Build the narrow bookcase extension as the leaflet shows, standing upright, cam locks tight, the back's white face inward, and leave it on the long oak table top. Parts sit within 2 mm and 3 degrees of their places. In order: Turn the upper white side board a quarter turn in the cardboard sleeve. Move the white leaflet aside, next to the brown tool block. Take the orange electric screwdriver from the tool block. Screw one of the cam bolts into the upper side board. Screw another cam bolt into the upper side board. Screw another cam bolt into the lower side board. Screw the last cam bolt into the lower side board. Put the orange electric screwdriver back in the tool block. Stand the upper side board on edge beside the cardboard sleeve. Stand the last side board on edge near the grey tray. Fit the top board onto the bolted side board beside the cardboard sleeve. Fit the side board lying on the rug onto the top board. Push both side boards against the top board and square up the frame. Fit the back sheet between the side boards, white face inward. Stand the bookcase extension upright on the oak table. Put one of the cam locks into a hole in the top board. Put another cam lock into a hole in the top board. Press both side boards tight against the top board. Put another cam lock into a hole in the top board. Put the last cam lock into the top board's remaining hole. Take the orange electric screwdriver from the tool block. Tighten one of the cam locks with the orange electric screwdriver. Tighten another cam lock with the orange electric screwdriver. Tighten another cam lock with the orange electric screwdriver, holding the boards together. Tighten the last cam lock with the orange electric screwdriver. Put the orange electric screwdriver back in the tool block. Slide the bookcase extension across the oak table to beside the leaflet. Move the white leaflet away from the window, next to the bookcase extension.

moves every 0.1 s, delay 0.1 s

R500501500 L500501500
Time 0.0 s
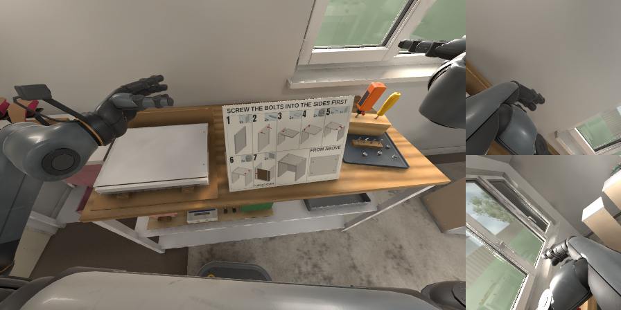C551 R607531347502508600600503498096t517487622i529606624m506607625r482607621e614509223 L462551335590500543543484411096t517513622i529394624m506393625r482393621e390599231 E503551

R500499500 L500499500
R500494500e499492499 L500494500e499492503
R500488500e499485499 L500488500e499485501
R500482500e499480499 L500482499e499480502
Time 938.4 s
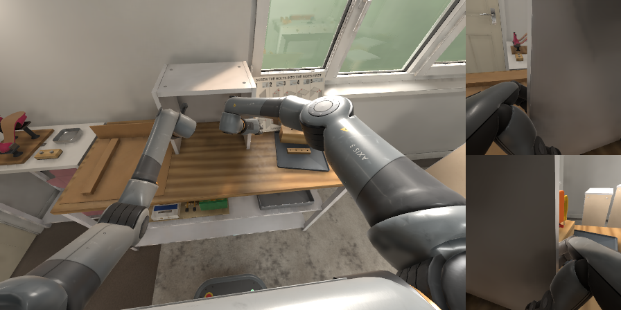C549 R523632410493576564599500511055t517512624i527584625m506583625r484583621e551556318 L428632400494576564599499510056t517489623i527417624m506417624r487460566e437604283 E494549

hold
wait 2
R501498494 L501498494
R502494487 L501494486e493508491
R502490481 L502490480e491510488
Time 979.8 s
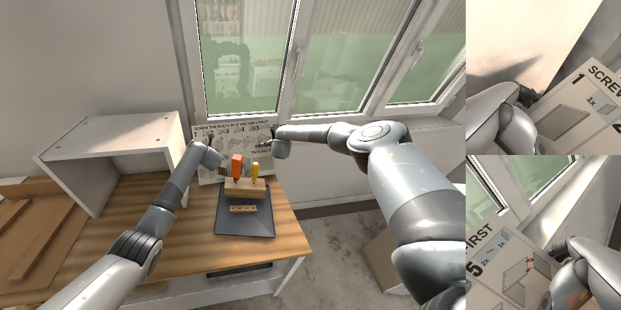C539 R548629429448553567584522549096t517489622i529606623m506605625r482605621e576552316 L465630411521553582597479488096t517512622i529393623m506395624r482395621e448602285 E491539

Ri500496502 Li499505501
Ri499494503 Li499507502
Ri499492503 Li499507502
Ri499491503 Li499507503
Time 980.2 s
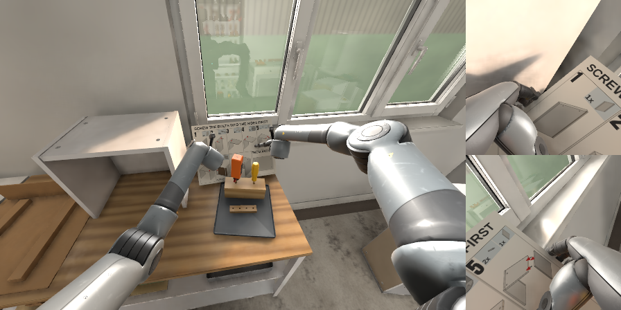C539 R547629428448553567585522549096t517489622i529609622m506605625r482605621e576552316 L466630411521553582597479489096t517512622i529392622m506395624r482395621e449602285 E491539

Ri499492503 Li499508503
Ri499491503 Li499509503
Ri499491503 Li499511503
Ri499490503 Li499510503
Ri499490503 Li499510503
Ri499490503
Li499511503
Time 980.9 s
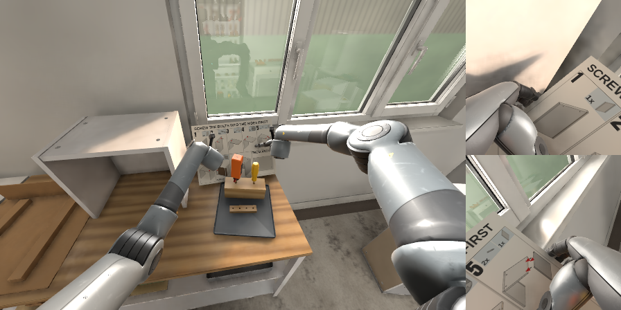C539 R548629428448553567585522548096t517488622i529605624m506605625r482605621e576552316 L466630411521553582597479489096t517512622i529394623m506395624r482395621e449602285 E491539

Li499512503
Ri499490503 Li499514503
Li499514503
Li499514503
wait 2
Ri499489503 Li499512503
hold
Ri499488503
Ri499488503
Ri499488503
Ri499487503
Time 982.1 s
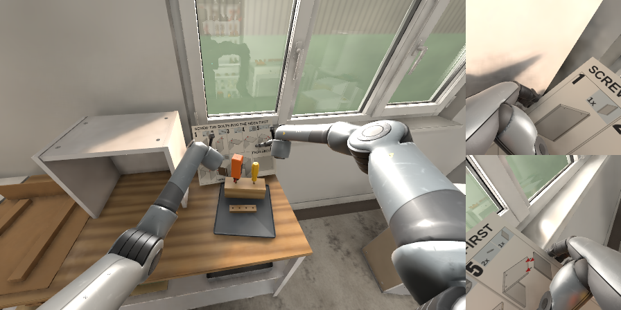C539 R548629428448553568585522548096t517489622i529603624m506605625r482605621e576552316 L465630411520553582597479489096t517512622i529399625m506395624r482395621e449602285 E491539

hold
Ri499486503
hold
hold
hold
Ri499487503
hold
hold
hold
hold
hold
hold
Ri499488502
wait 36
L506500501
R492499497500499500500 L506499500500502500500
R492498493500500500500 L506498499500503500500
